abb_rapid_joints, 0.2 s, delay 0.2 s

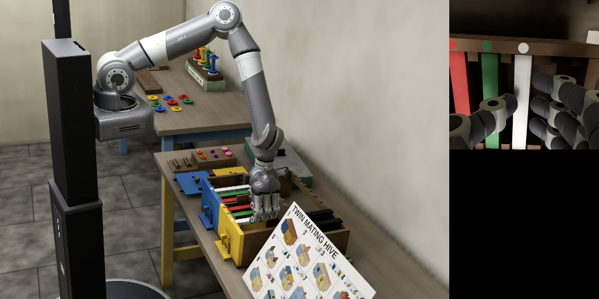R joints 17 58 -37 108 49 42 -3, 408 -371 152, 0 0 -100, -17 -99 0, 14, tips 0 -20 176, 30 18 178, 0 18 178, -30 18 179. Torso joints 931. Base. Camera -470 -1529 1083, 48 76 -44, 86 -50 6
MoveAbsJ [16.5,58.1,-36.9,107.8,49.0,41.8,-3.4], vmax, fine, tool0;
g_MoveTo 14.2;
Set_thumb [0.0,-19.8,175.8];
Set_index [30.3,17.8,178.2];
Set_middle [0.0,17.6,178.2];
Set_ring [-30.3,18.0,178.5];
Set_torso [930.8];
Set_base [0.0,0.0,0.0];

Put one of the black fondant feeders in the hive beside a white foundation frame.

MoveAbsJ [14.0,56.2,-40.1,107.6,45.8,45.5,-1.9], vmax, fine, tool0;
g_MoveTo 14.9;
Set_thumb [0.0,-19.8,176.3];
Set_index [30.3,18.1,178.3];
Set_middle [0.0,17.9,178.2];
Set_ring [-30.3,18.0,178.2];
